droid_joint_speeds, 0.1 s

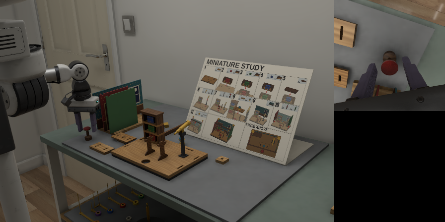R joints -101 84 94 122 97 90 128, 556 258 55, 0 0 -100, -51 86 0, 46. Torso joints 660. Base. Camera -101 -873 543, 65 68 -33, 71 -71 -7

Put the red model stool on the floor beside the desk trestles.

[0.00, 0.00, 0.00, 0.00, 0.00, 0.00, 0.00, 0.94, 0.000, 0.000, 0.000, 0.00]
